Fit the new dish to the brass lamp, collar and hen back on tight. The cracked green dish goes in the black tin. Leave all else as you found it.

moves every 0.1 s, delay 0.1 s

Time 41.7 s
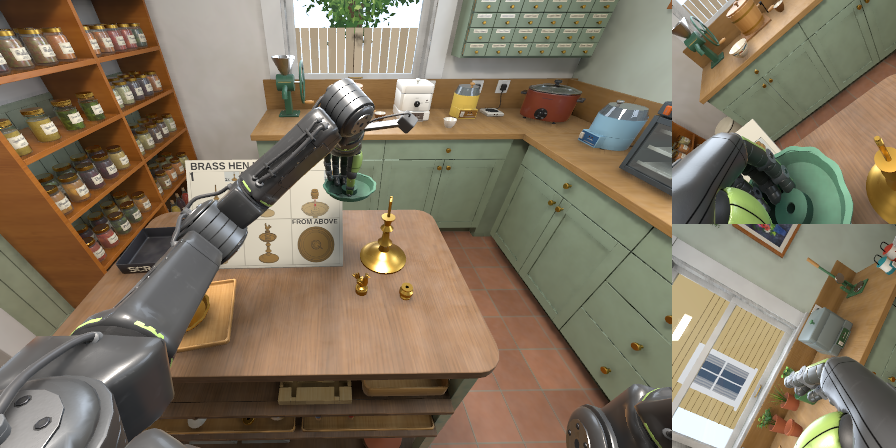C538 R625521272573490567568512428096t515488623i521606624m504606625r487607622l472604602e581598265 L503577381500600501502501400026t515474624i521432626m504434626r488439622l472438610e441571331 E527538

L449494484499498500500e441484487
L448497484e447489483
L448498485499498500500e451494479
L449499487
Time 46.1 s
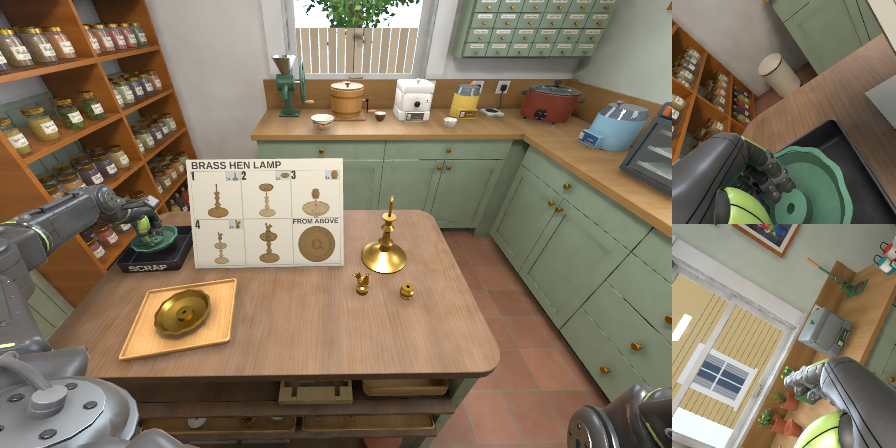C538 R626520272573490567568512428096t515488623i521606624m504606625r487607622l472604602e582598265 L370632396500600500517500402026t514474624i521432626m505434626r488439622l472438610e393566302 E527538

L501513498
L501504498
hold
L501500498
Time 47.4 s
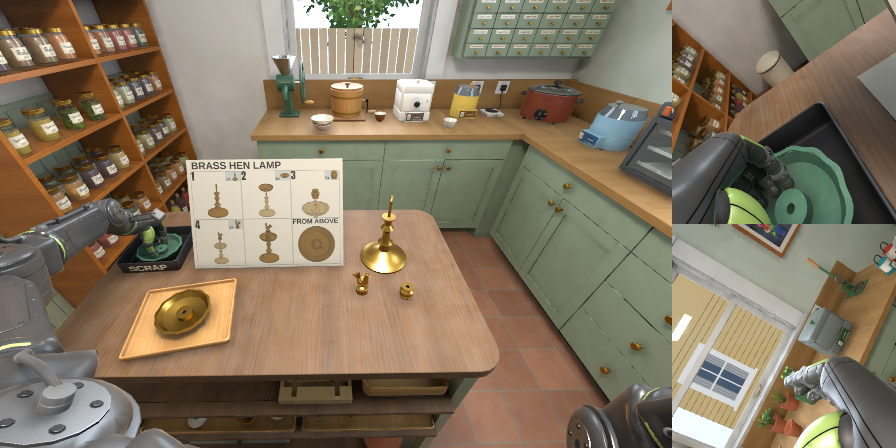C538 R625520272573490567568512428096t515488623i521606624m504606625r487607622l472604602e582598266 L369638397500600500518500402042t514481624i521425625m504424625r488428622l472423610e393568303 E527538

L501500498
L501492498i500494500
L501483498t501504501
L502475496504498503500t500496501i500501500m500501500
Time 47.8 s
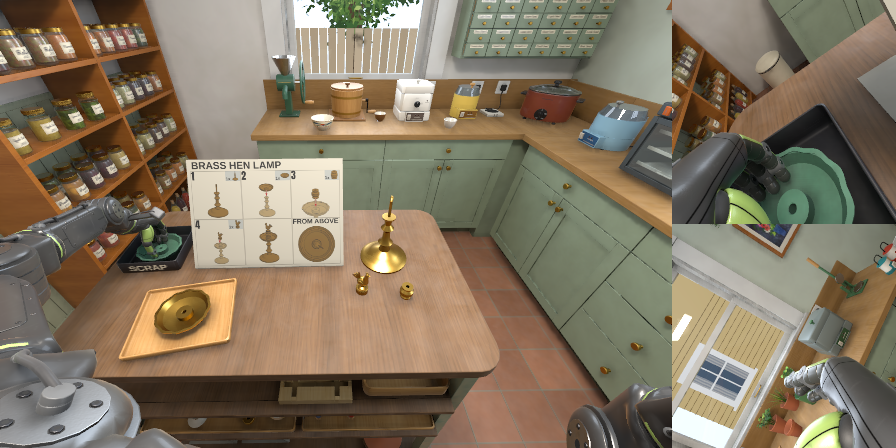C538 R625520272573490567568512428096t515488623i521606624m504606625r487607622l472604602e582598266 L370634396500600500517500402053t515488624i521417625m504423625r487423622l472421610e393566302 E527538

L506474491509496505500t500484498i500509499m500503499
L509480485510496506500t500496500i500505500m500501500
L512488483510496505500t500497500
L514493483510496504500t500505501i500500501m500499501
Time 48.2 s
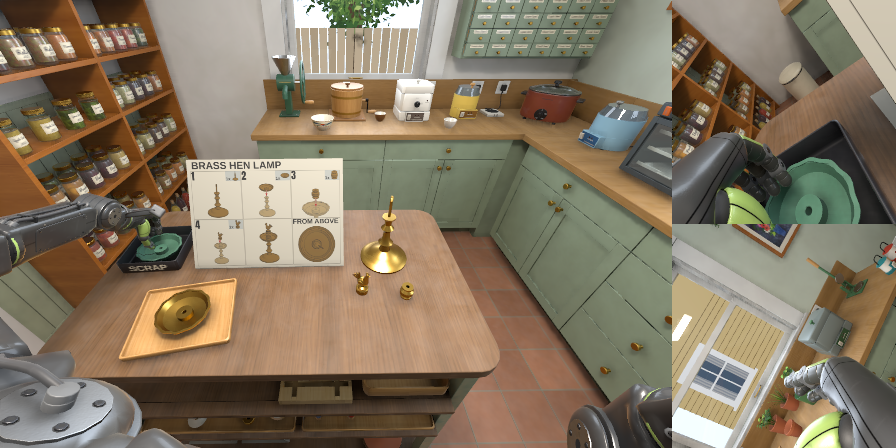C538 R626520272573490567568512428096t515488623i521606624m504606625r487607622l472604602e582598266 L373626392491599514523515404042t515480624i521423625m504424625r487422622l472421610e385555292 E527538

L516495481509495503500m500499500
L516496480509495503500
L516496479509494503500e493494483
L521495473509492501500
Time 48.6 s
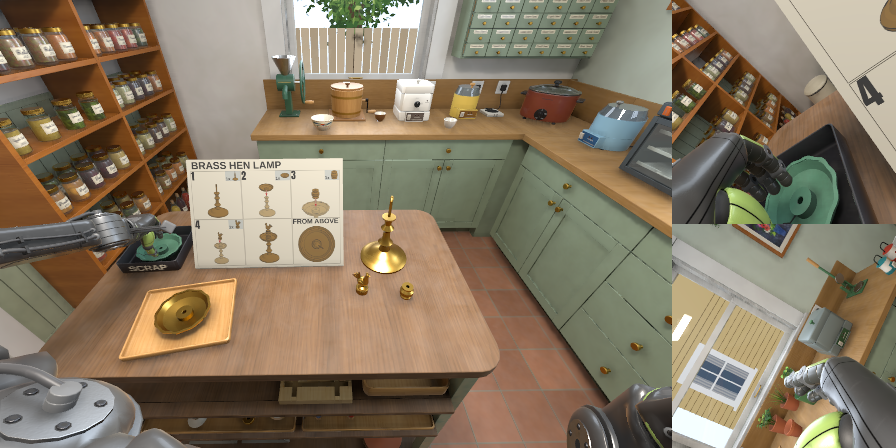C538 R625521272573490567568512428096t515488623i521606624m504606625r487607622l472604602e582598266 L379626384484595525529529409044t515483624i521423626m504423625r487422622l472421610e382549284 E527538

L527495466508489499500
L530497461505488497500
L531497460503487495500
L530498460499487493500
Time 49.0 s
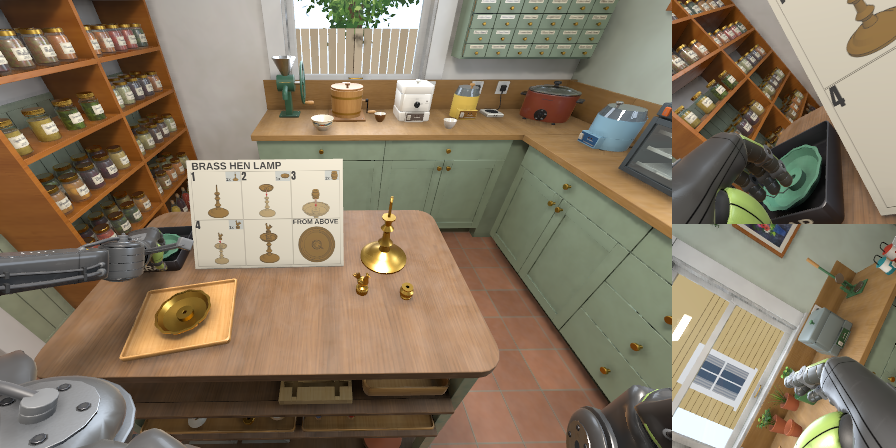C538 R625521272573490567568512428096t515488623i521606624m504606625r487607622l472604602e582598266 L392624368483593531546535418044t515483624i521423626m504423625r488422622l472421610e380546278 E527538

L529499462496487493500
L527500464493488492500
L525500467490490491500
L523502470488491491500
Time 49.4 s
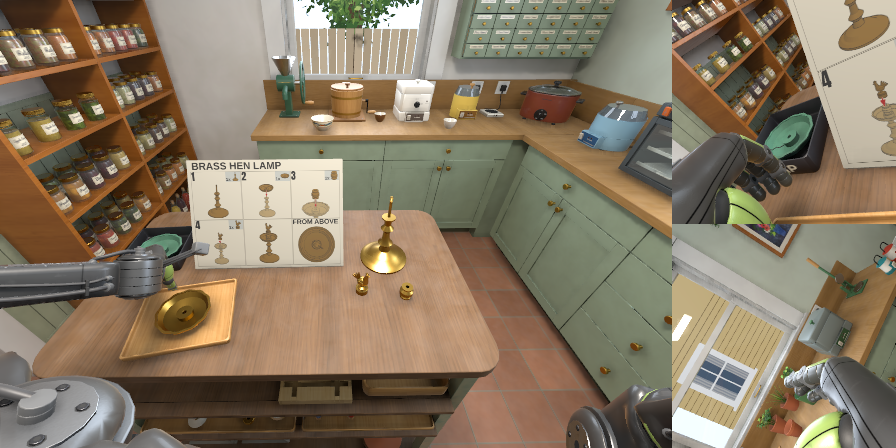C538 R625521272573490567568512428096t515488623i521606624m504606625r487607622l472604602e582598266 L404625352490597520563522426044t515483624i521423626m504423625r488422622l472421610e379545276 E527538

L521503473486492492500
L517506478487493493500
L513509484490495494500
L508507491494498497500
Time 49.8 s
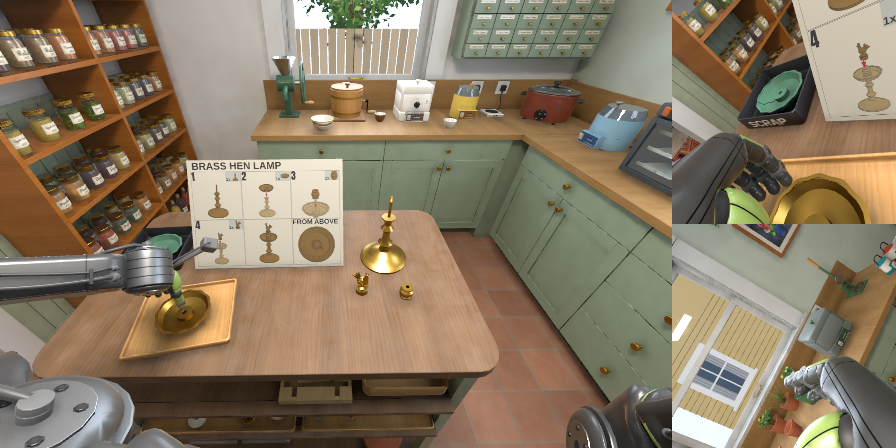C538 R625521272573490567568512428096t515488623i521606624m504606625r487607622l472604602e582598266 L412628342499600503572502431044t515483624i521423626m504423625r488422622l472421610e379546277 E527538

L503502496497499499500
hold
hold
hold
hold
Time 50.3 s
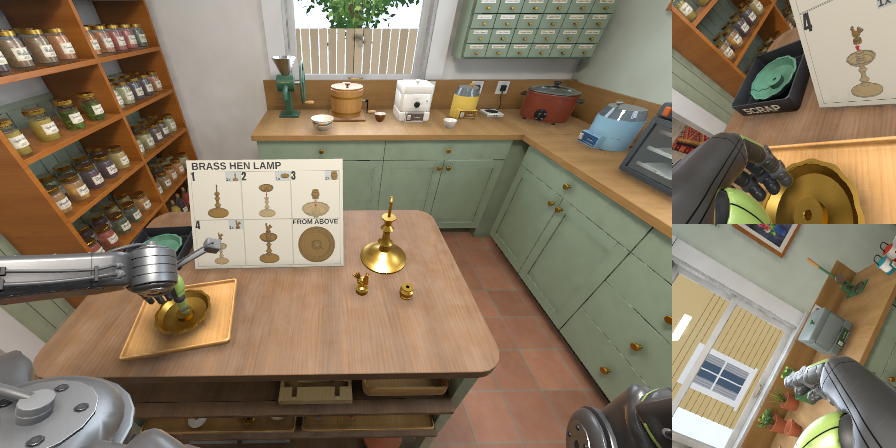C538 R625521272573490567568512428096t515488623i521606624m504606625r487607622l472604602e582598266 L413628341500600500573500431044t515483624i521423626m504423625r488422622l472421610e380546278 E527538

L500498500
L499499500
L499499499
hold
hold
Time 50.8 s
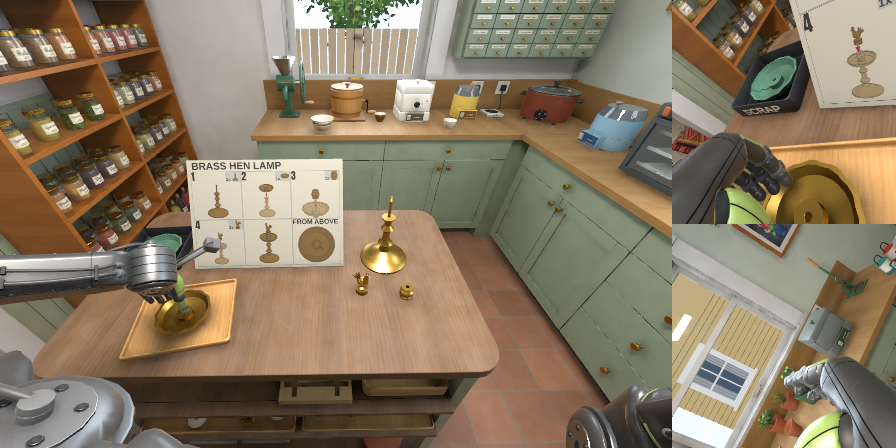C538 R625521272573490567568512428096t515488623i521606624m504606625r487607622l472604602e582598266 L412628342500600500573500431044t515483624i521423626m504423625r488422622l472421610e380546278 E527538

L500508498
L499519498
L499523499
L500522499
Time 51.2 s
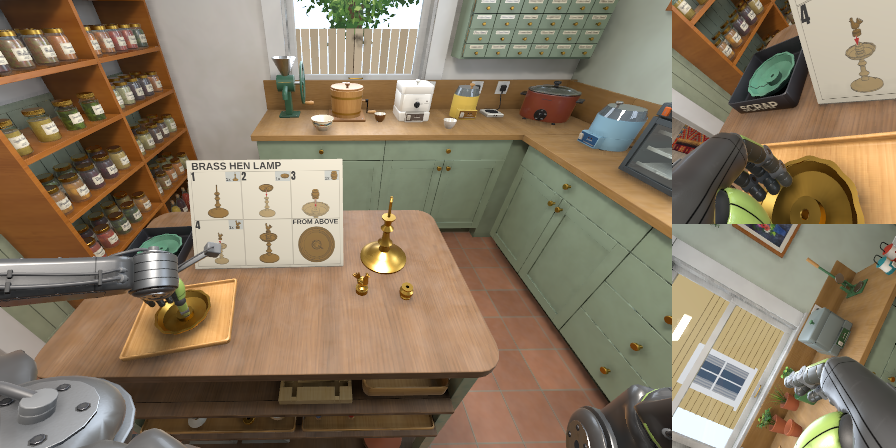C538 R625521272573490567568512428096t515488623i521606624m504606625r487607622l472604602e582598266 L412634341500600500572500431044t515483624i521423626m504423625r488422622l472421610e380548281 E527538

L500513498
L500504498t500501500
Lt500496500i500506500m500505500r500506500l500503500
hold
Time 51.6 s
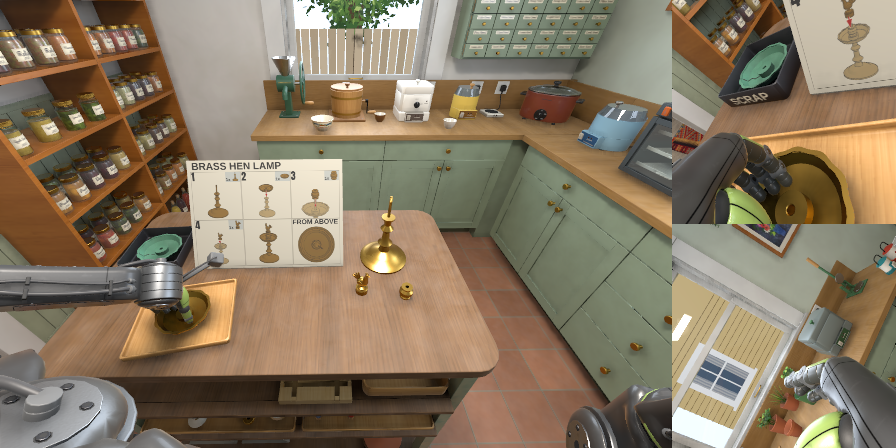C537 R625521272573490567568512428096t515488623i521606624m504606625r487607622l472604602e581598266 L411638342500600500573500431043t515482624i521424626m504423625r488423622l472421610e380549283 E527538

Li500507499m500505500r500506500l501503500
Lt500496500i501507499m500505500r500506500l501504500
Lm500505500r500506500
Lt500497500i500499500m500504500r500506500
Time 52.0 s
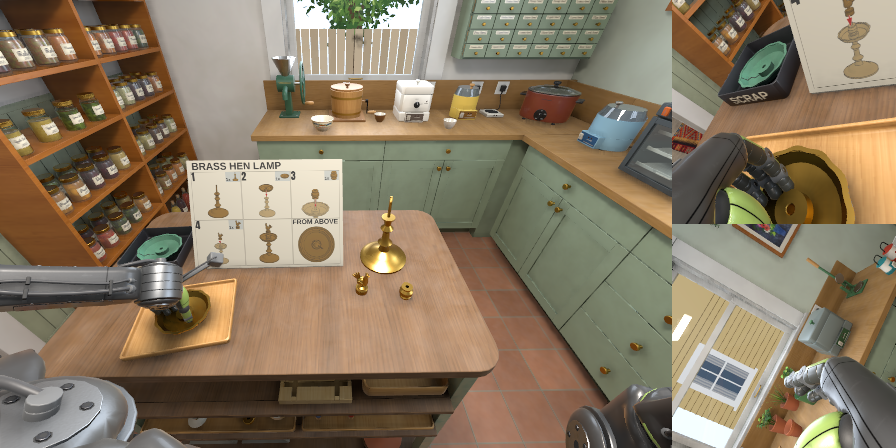C537 R625521272573490567568512428096t515488623i521606624m504606625r487607622l472604602e581598266 L411638342501600500573500431033t515479624i521431625m504430625r488430622l473425610e381549282 E527538

Lt500497500m500505500r500506500l500503500
Lt500502500m500505500r500506500
Lt500497500i500502500m500501500r500501500l500508500
Lt501486497i500508498m500503498
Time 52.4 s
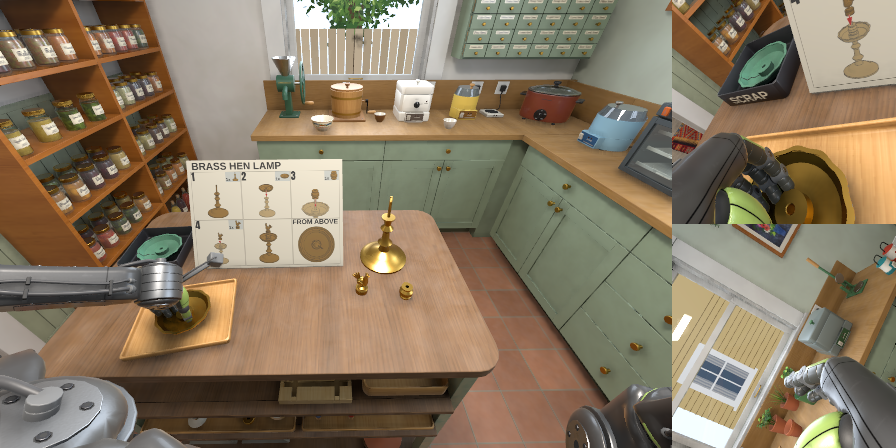C537 R625521272573490567568512428096t515488623i521606624m504606625r487607622l472604602e581598266 L411638342501600500573500431030t515477624i521430625m504434626r488438622l473428610e381549282 E527538

Lt502475493i500513497m500505497
Lt502473492i499514496m500507497
Li499515496m500508497r500501500l500501499
hold
L500499499
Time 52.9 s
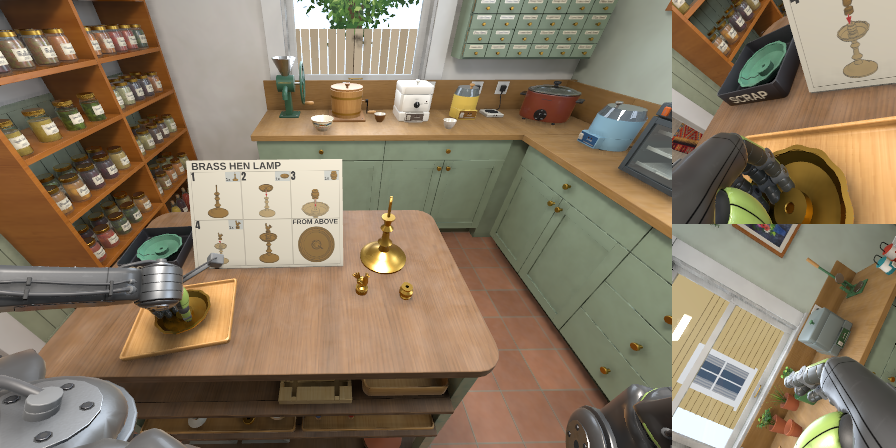C537 R625521272573490567568512428096t515488623i521606624m504606625r487607622l472604602e581598266 L411639342501600500573500431026t515474624i521431625m504434625r488438622l473436609e381549283 E527538

L500496499m501509497
L500492499
L500488499t502483495i500512497m501507498
L501488499t502481494i500513496
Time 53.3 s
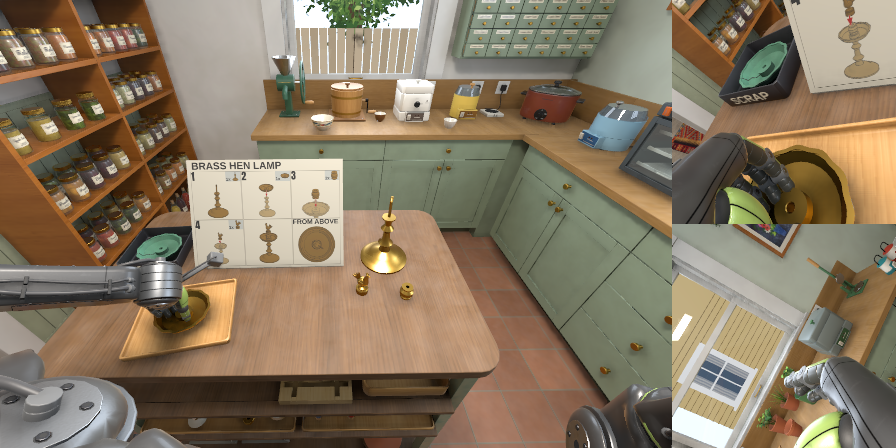C538 R625521272573490567568512428096t515488623i521606624m504606625r487607622l472604602e582598266 L412637341500600500573500431026t515473624i521431625m504434625r488438622l473436609e381548281 E527538

L501491498t502478493i499515496m500508497
Lt502475492i499516496m500509497
hold
Lt502474491i499518495m500511496r500502500l500502500
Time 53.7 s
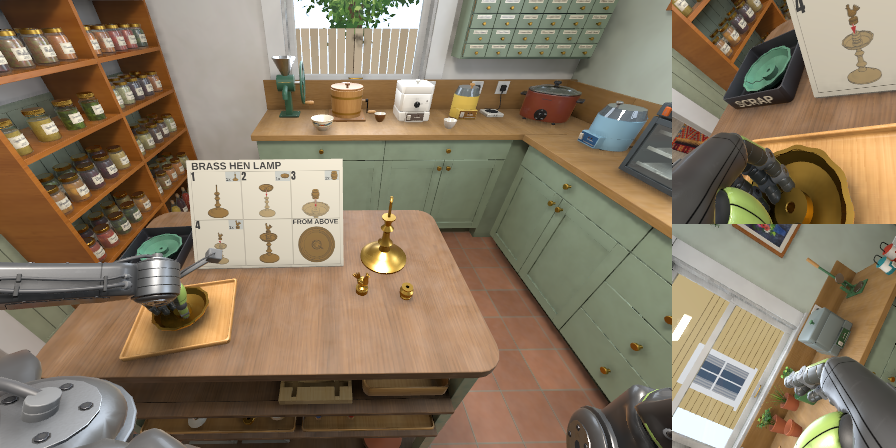C538 R625521272573490567568512428096t515488623i521606624m504606625r487607622l472604602e582598266 L412635341500600500573500431026t515473624i521431626m504434626r488438622l473436609e380547280 E527538

L502494500500501500500
L506486501
L515480505501502500500
L528477510501504500500
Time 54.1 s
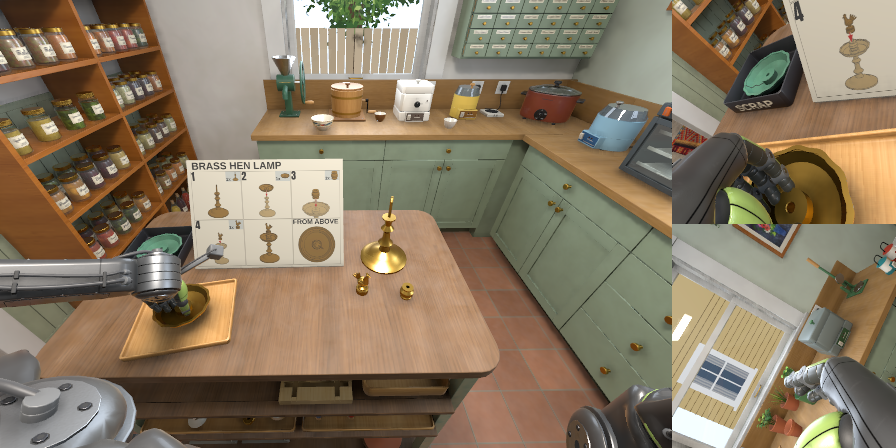C538 R625521272573490567568512428096t515488623i521606624m504606625r487607622l472604602e582598266 L415631343500600500571500430025t515473624i521431626m503434625r488440622l473438609e381548281 E527538

L539476514500506500500
L543474516500507500500
L545474517500508500500
L545474517500508500500
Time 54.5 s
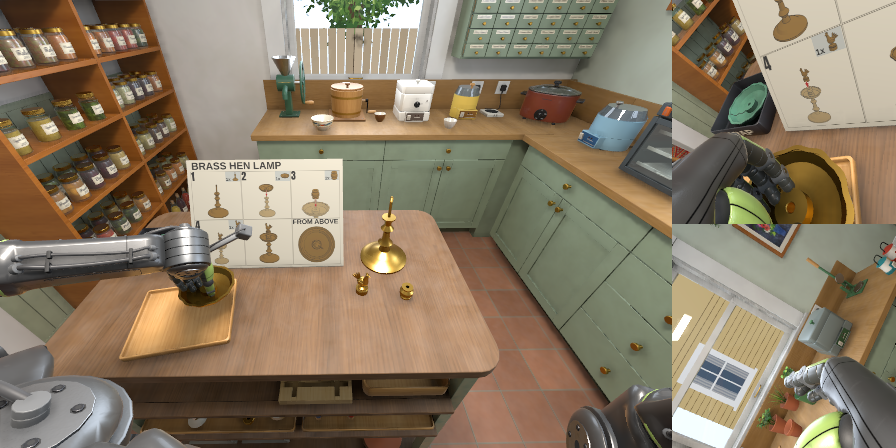C538 R625521272573490567568512428096t515488623i521606624m504606625r487607622l472604602e582598266 L432621350500600500563500423025t515473624i521431626m503434625r488440622l473438609e385555291 E527538

L545473517500508500500
L545473517500509500500
L545473517500509500500
L545473517501509500500e530508533
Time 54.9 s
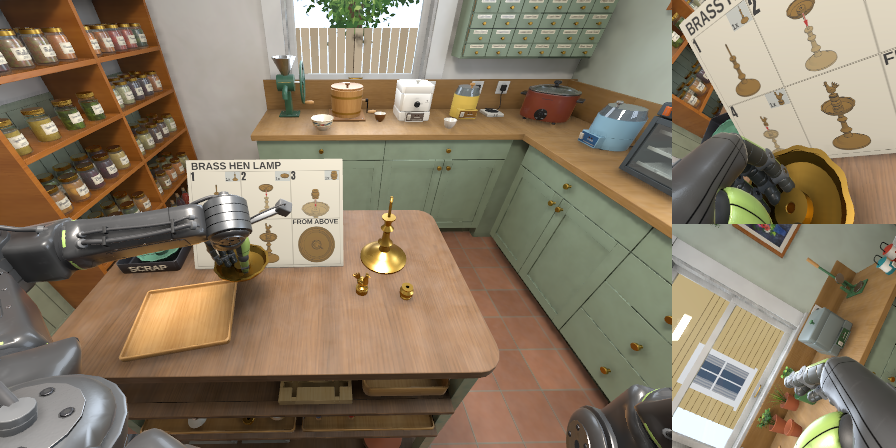C538 R625521272573490567568512428096t515488623i521606624m504606625r487607622l472604602e582598266 L452610358500600499553500415025t515473624i521431626m503435625r488440622l473438609e395563306 E527538

L545474517501510500500e531502531
L545473516500510500500e533503529
L545473516500510500500e535503527
L545475517501510499500e538499525
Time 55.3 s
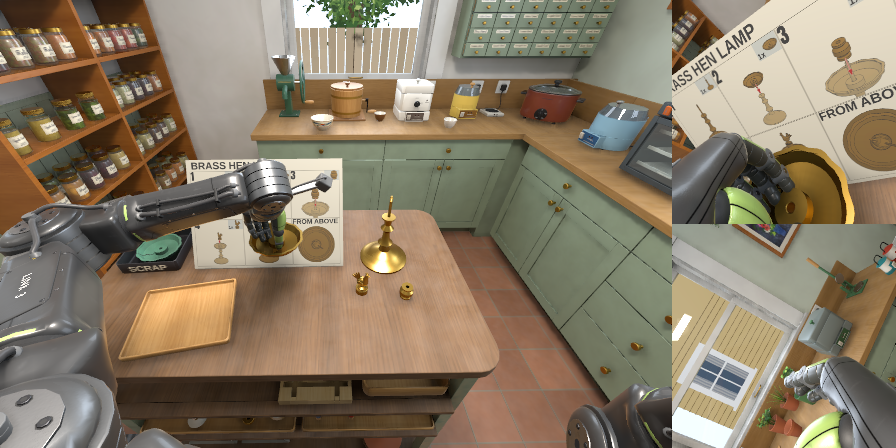C538 R625521272573490567568512428096t515488623i521606624m504606625r487607622l472604602e582598265 L472600366499600499539500408025t515473624i521431626m503435625r488440622l473438609e410564319 E527538

L545476517501509499500e539496523
L545475517500509500500e540493521
L546476517500510500500e540492518
L547477517501510500500e540490515
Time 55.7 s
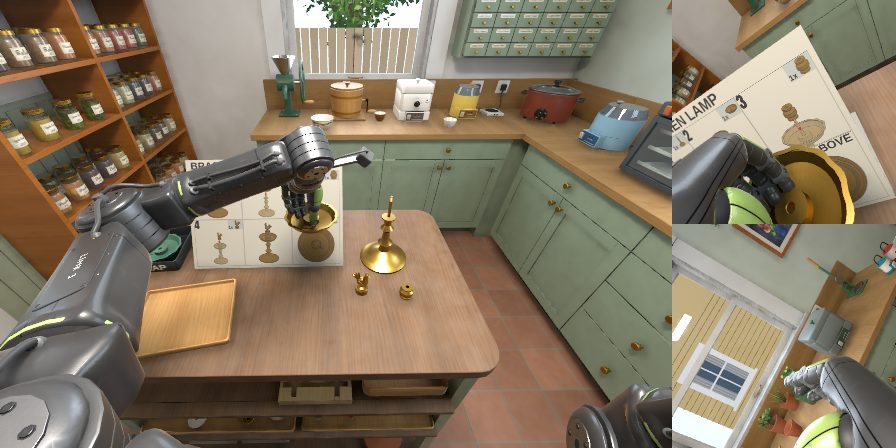C538 R625521272573490567568512428096t515488623i521606624m504606625r487607622l472604602e581597266 L492590375500600499525499403025t515473624i521431626m503435625r488440622l473438609e427561329 E527538

L547479517501509500500
L547480517501509499500
L547483517501508499500t501474491i499519494m502510496
L548485518501508500500
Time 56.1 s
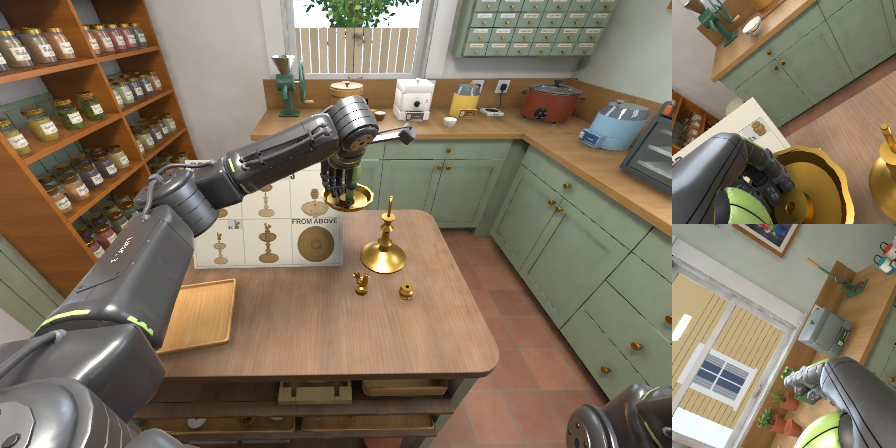C538 R625521272573490567568512428096t515488623i521606624m504606625r487607622l472604602e581597266 L512582383500600499512499401025t515473624i521431626m503434625r488440622l473438609e446556333 E527538

L548490518501508500500
L547495518501507499500
L539501514501505499500
L525508508501504500500
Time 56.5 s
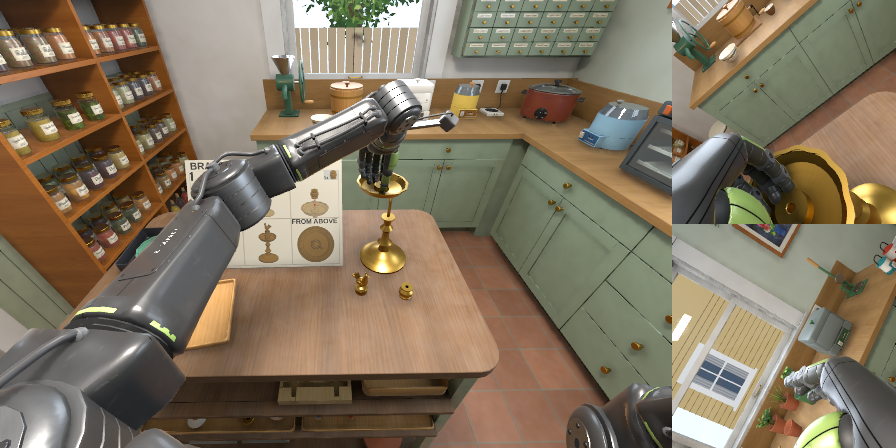C538 R625521272573490567568512428096t515488623i521606624m504606625r487607622l472604602e581597266 L532581391500600499502499400026t515473624i521431626m505434625r488440622l473438609e466553332 E527538

L511509504
L502504501
hold
L498498499501500499500
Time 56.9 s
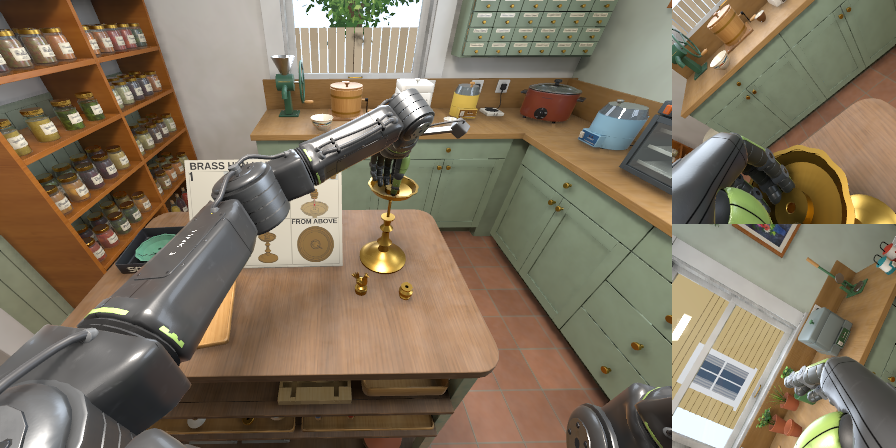C538 R625520271573490567568512428096t515488623i521606624m504606625r487607622l472604602e581597266 L535584393499600499500499400026t515473624i521431626m505434625r488440622l473438609e470554332 E527538

hold
hold
L500499498
L500501498
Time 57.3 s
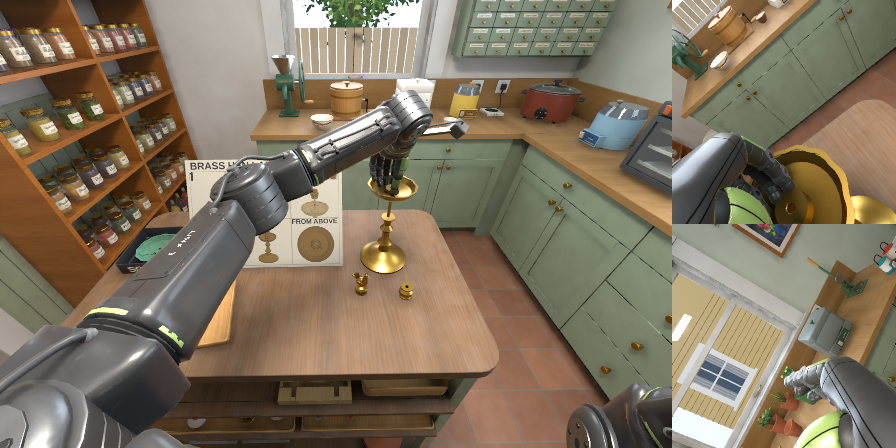C538 R625521272573490567568512428096t515488623i521606624m504606625r487607622l472604602e581597266 L535584393500600500500500400026t515473624i521431626m505434625r488440622l473438609e469555332 E527538

L500502498
L500501498
L499502498
L499502498
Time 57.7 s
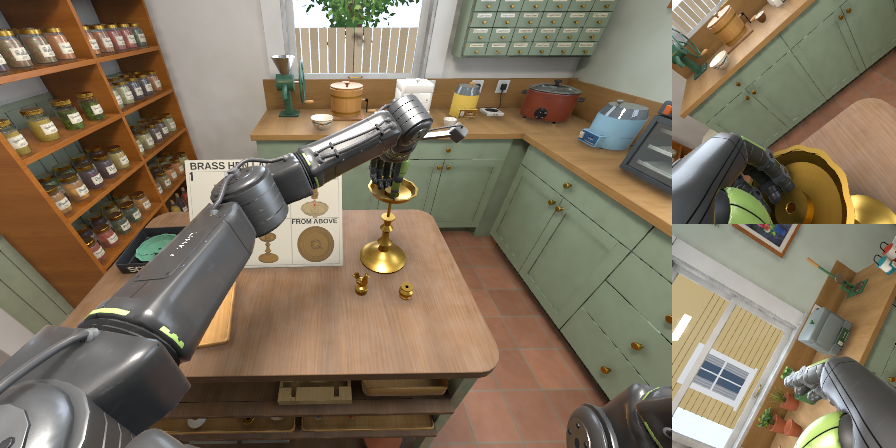C538 R625521272573490567568512428096t515488623i521606624m504606625r487607622l472604602e581597266 L535586393500600500500500400026t515474624i521432626m505434625r488440622l473438609e469556332 E527538

L500504498
L500505499
L500506499e501501500
L500505498e501501500
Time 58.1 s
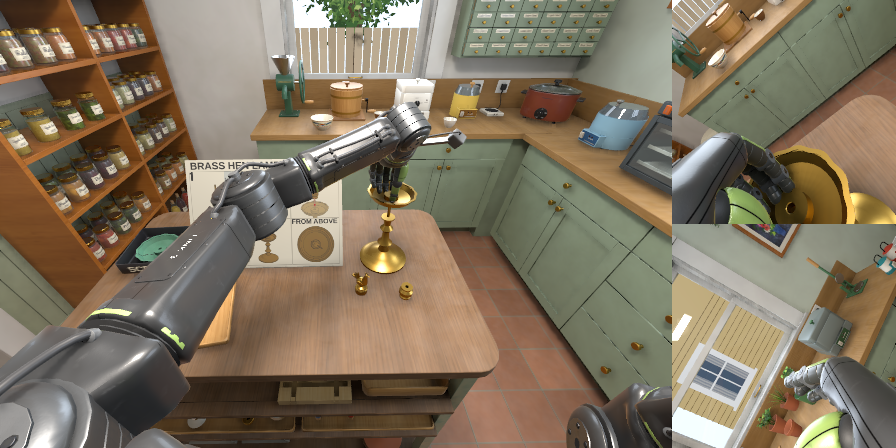C538 R625520272573490567568512428096t515488623i521606624m504606625r487607622l472604602e581597266 L535589393500600500500500400026t515474624i521432626m505434625r488440622l473438609e468557332 E527538

L500502499e500501499
hold
hold
hold
L500504499
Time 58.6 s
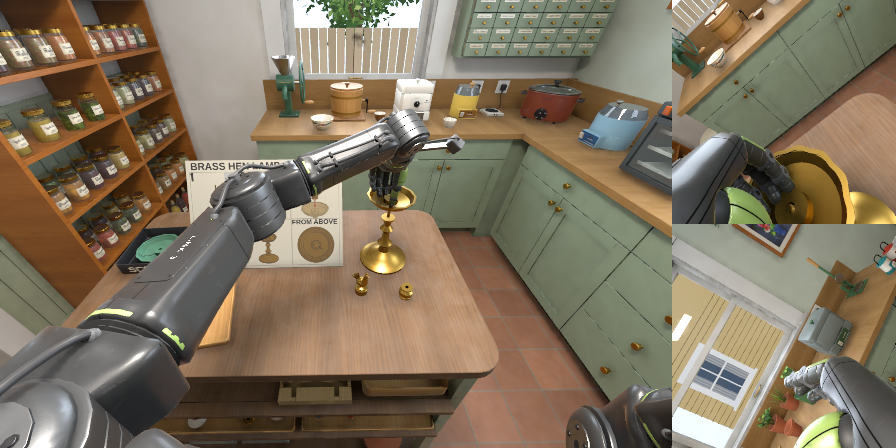C538 R625521272573490567568512428096t515488623i521606624m504606625r487607622l472604602e581598265 L535591393500600500500500400026t515474624i521432626m505434625r488440622l473438609e468558332 E527538

L500512499
L499517499
L500518499
L500515499
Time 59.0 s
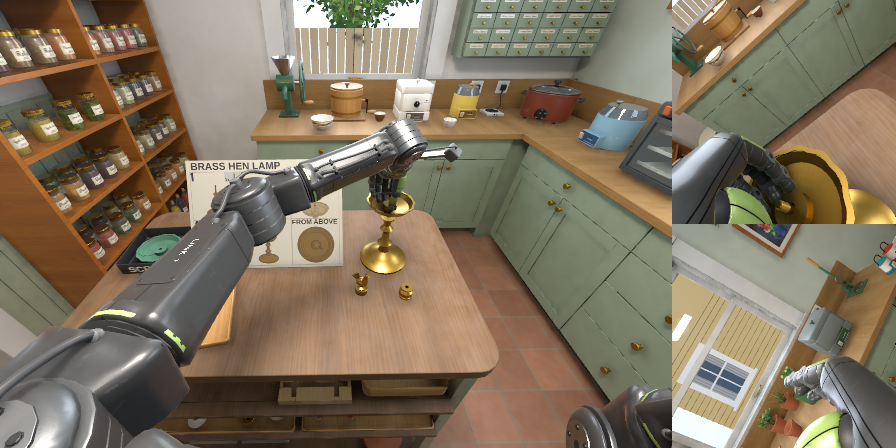C538 R625521272573490567568512428096t515488623i521606624m504606625r487607622l472604602e581598265 L535597393500600500500500400026t514474624i521432626m505434625r488440622l473438609e467562332 E527538

L500511499
L499504498
L499500498
hold
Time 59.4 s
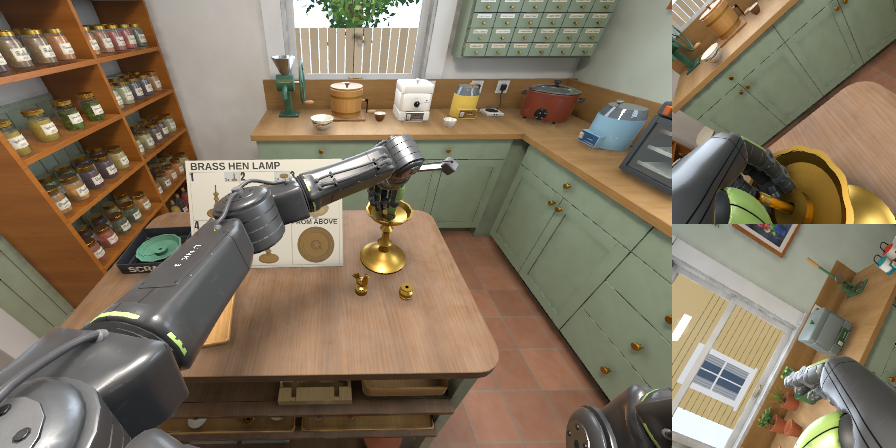C538 R625521272573490567568512428096t515488623i521606624m504606625r487607622l472604602e581598265 L535602393500600500500500400026t514474624i521432626m505434625r488440622l473438609e467564332 E527538

Lt504473491i499517495
L500500499t503479494i499513496m500508497
L500499499t501493498i500505499m500503499
Lt500501500i500499500m500499500r500499500l500499500
Lt500503500i500497500m500497500r500496500l500496500
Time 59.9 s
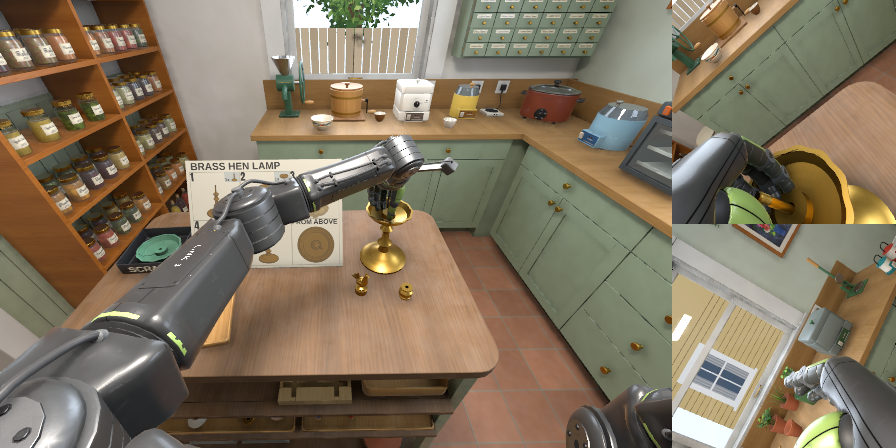C538 R625521272573490567568512428096t515488623i521606624m504606625r487607622l472604602e581598266 L535602393500600500500500400027t515475624i521431626m504434625r488440622l473438609e467564332 E527538

Lt500504500i500495500m500495500r500494500l500494500
Lt500510500i500490500m500489500r500487500l500487501
Lt500510500i500493500m500491500l500487500
Lt501509500i500495500m500495500r500489500
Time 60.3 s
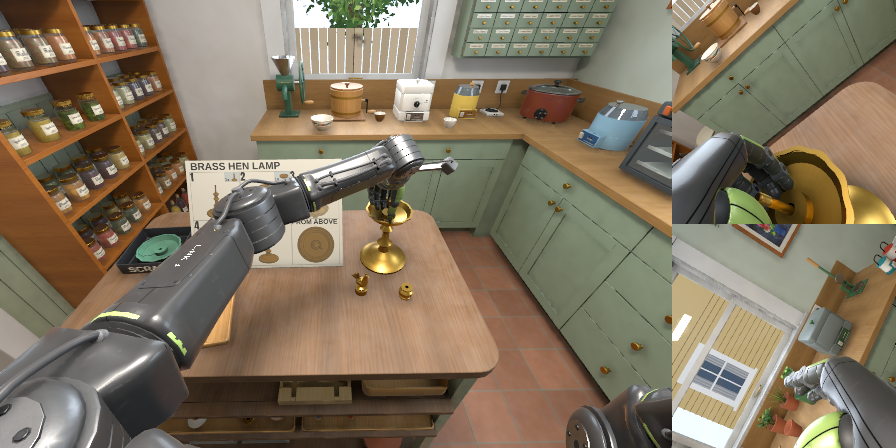C538 R625521272573490567568512428096t515488623i521606624m504606625r487607622l472604602e581598266 L535602393500600500500500400041t514481624i521424626m504425626r488430622l473427610e467564332 E527538

L499498499t501506500
L499490498
L500479498t500502501i500501500
L500467499t500497501
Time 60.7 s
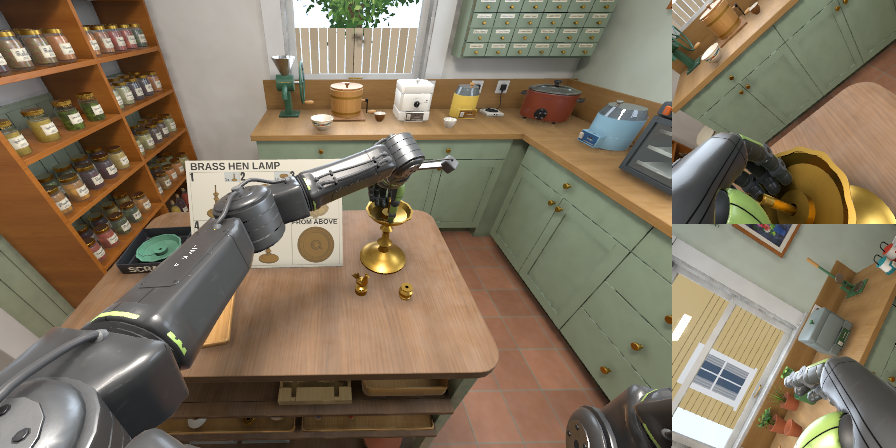C538 R625521272573490567568512428096t515488623i521606624m504606625r487607622l472604602e581598265 L535599393500600500500500400051t515488624i521421626m504423626r488422622l473421609e467562332 E527538

L499462497501500500500t500496500
L496468492505501498500t500496500i500501500e489487502
L491476485509501495500
L485482477513502492500
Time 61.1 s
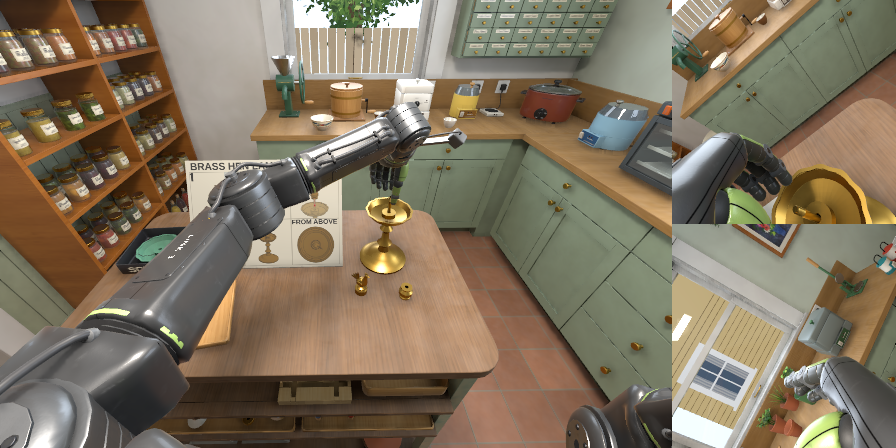C538 R625521272573490567568512428096t515488623i521606624m504606625r487607622l472604602e581598266 L534585391502600505499505400046t515484625i521423626m504423626r488422622l473421609e462557333 E527538

L481486469515503491500
L477488460514504492500
L475491454512505494500e456508495
L476497451507505497500e463504494
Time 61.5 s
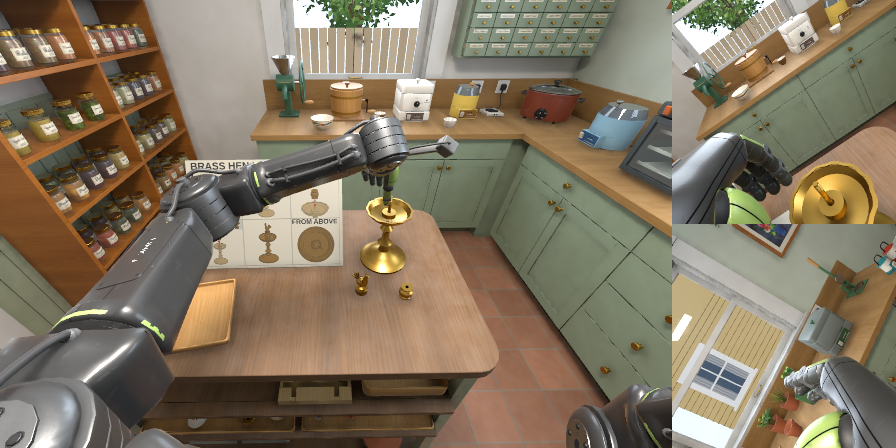C538 R625521272573490567568512428096t515488623i521606624m504606625r487607622l472604602e581598266 L526579377515595526496527404045t515483625i521423626m504423626r488422622l473421609e442561332 E527538

L478505451502506500500e470503493
L484516455500506502500e480507494
L491527460499506503500e487511496
L503539471498506502500
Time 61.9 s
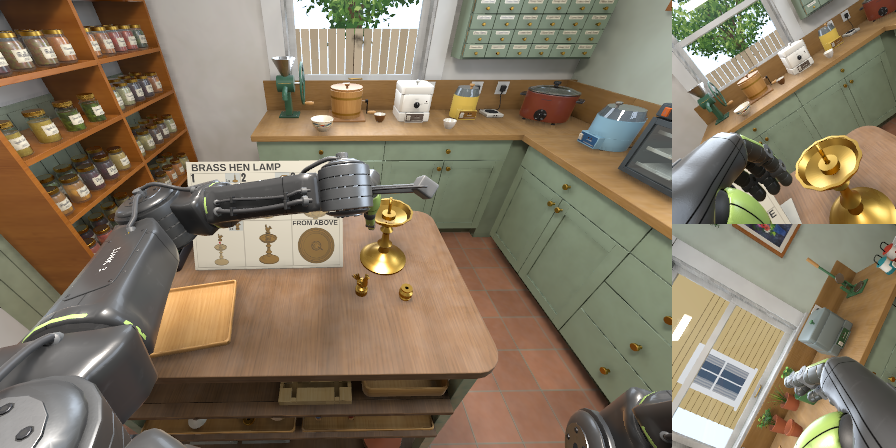C538 R625521272573490567568512428096t515488623i521606624m504606625r487607622l472604602e581599266 L518584357518594529488532406045t515483625i521423626m504423626r488422622l473421609e432564330 E527538

L514543483499506501500
L523545493500506501500
L528544501499506501500
L533541507496506503500e524514502
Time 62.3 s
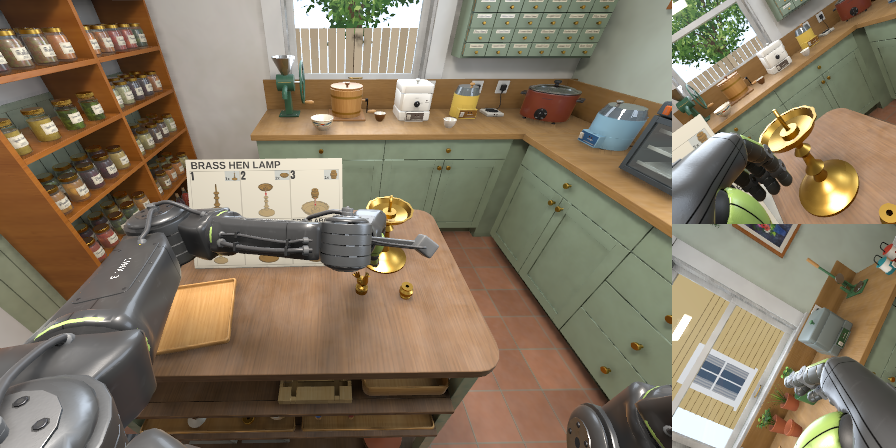C538 R625520272573490567568512428096t515488623i521606624m504606625r487607622l472604602e581597266 L525602351519595526479530407045t515483625i521423626m504423626r488422622l473421609e437574330 E527538

L535538511492506506500
L534533513489505509500
L531529512487504511500
L525522510488503510500
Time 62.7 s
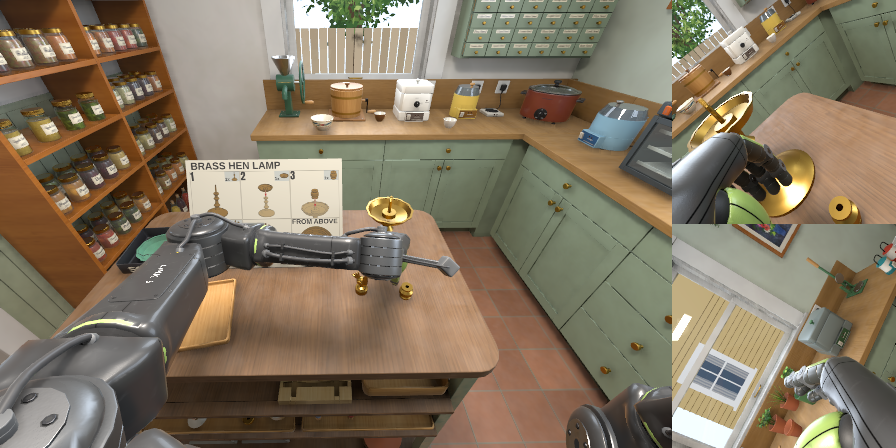C538 R625521272573490567568512428096t515488623i521606624m504606625r487607622l472604602e581598266 L539620356510599512469514406045t515483625i521423626m504423626r488422622l473421609e452577331 E527538

L517517507491502508500
L508509503495501505500
hold
L499498500
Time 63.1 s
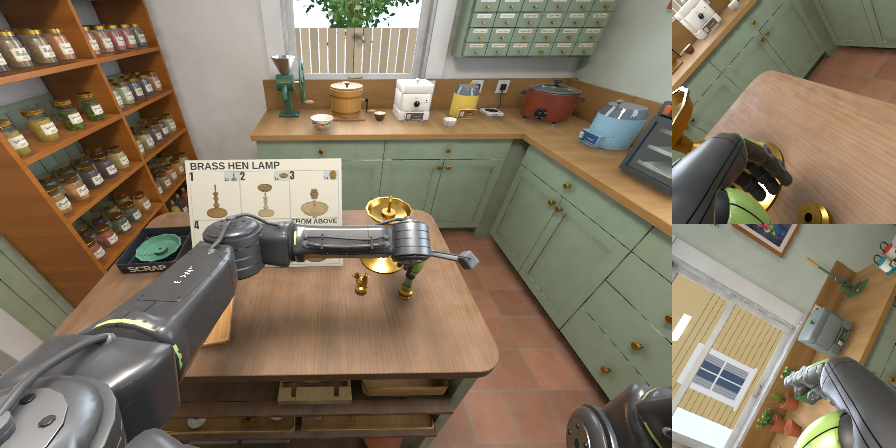C538 R625521272573490567568512428096t515488623i521606624m504606625r487607622l472604602e581597266 L545626358499600500465500406045t515483625i521423626m504423626r488422622l473421609e459577331 E527538

hold
L499500500
L499505499
L499512498
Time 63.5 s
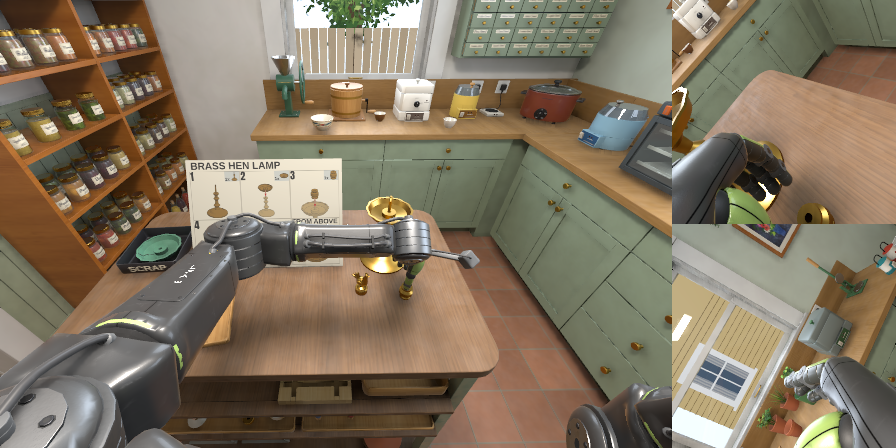C538 R625521272573490567568512428096t515488623i521606624m504606625r487607622l472604602e581598266 L545627358500600500465500406045t515483625i521423626m504423626r488422622l473421609e459578331 E527538

L499520497
L499524497
L499522498e501508497
L499516499
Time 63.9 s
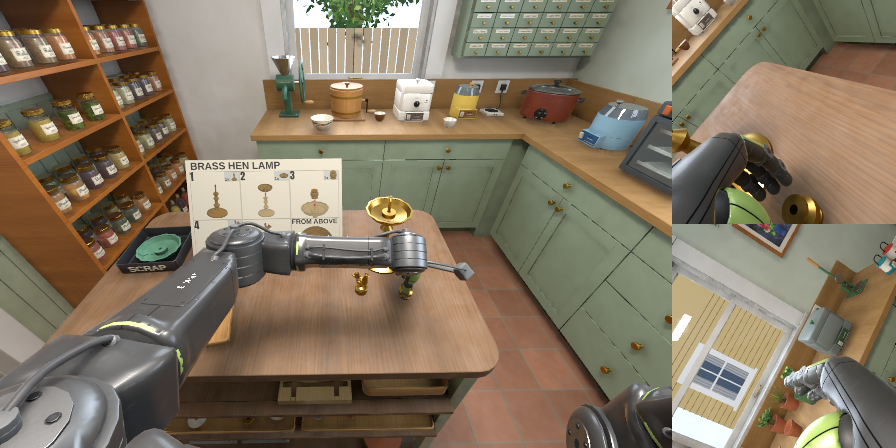C538 R625521272573490567568512428096t515488623i521606624m504606625r487607622l472604602e581598266 L544636358500600500465500406045t515483625i521423626m504423626r488422622l473421609e459582329 E527538

L500508499
hold
hold
Lt500495500i500506500m500505500r500506500l500506500
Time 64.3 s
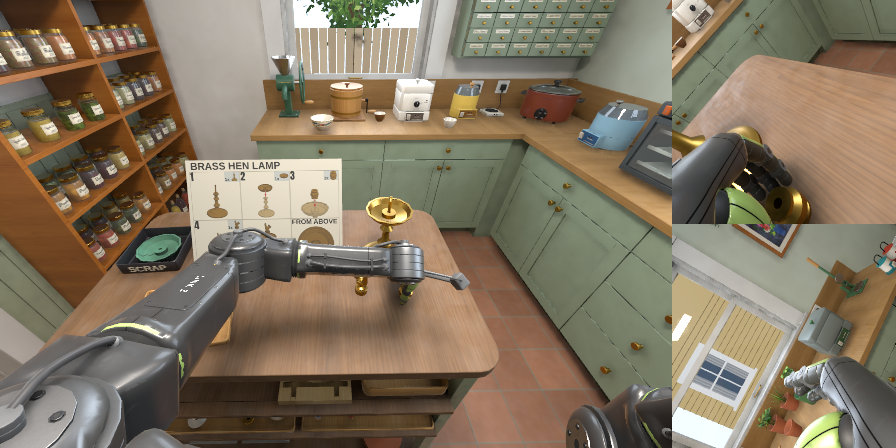C538 R625521272573490567568512428096t515488623i521606624m504606625r487607622l472604602e581598266 L545640358500600500466500406045t515483625i521423626m504423626r488422622l473421609e459583329 E527538

hold
Lt500495500i500506500m500506500r500506500l500506500
Lt500495500i500506500m500506500r500506500l500506500
L499499499t500495500i500506500m500506500r500506500
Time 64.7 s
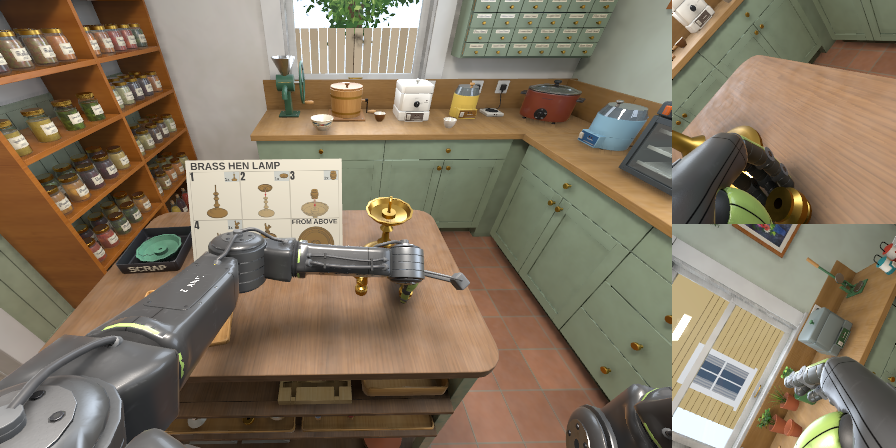C538 R625521272573490567568512428096t515488623i521606624m504606625r487607622l472604602e581598266 L545640358500600500466500406032t515478625i521431626m504430626r488430622l472429609e459583329 E527538

Lt500495500i500506500m500506500r500506500l500505500
Lt500498500i500501500m500506500r500506500l500505500
Lt500500499m500506499r500506500
Lt500496499i500504499m500501499r500506499l500506500
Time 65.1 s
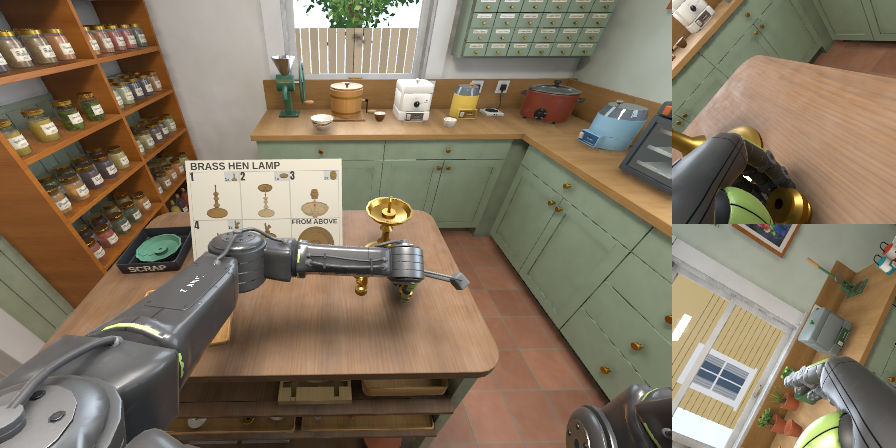C538 R625521272573490567568512428096t515488623i521606624m504606625r487607622l472604602e581598266 L544640358500600500466500406027t515476625i521432626m504436626r488437622l472435609e459583329 E527538

Lt500487497i500509498m500501499
Lt501480495i500511497m500502499
Lm500504499
Li499511497
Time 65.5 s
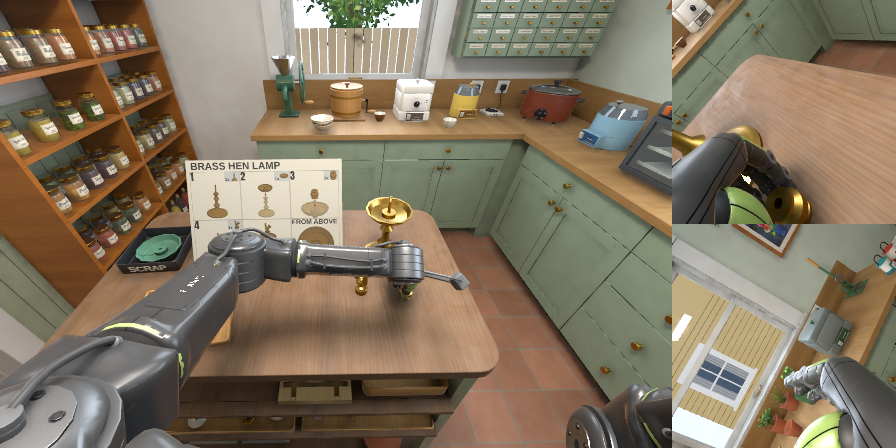C538 R625521272573490567568512428096t515488623i521606624m504606625r487607622l472604602e581598266 L544640358500600500466500406023t515473624i522433626m504436625r488442621l472440609e459583329 E527538

Li499512497m500505498
hold
L500497500
L500495500t502482495i499513496
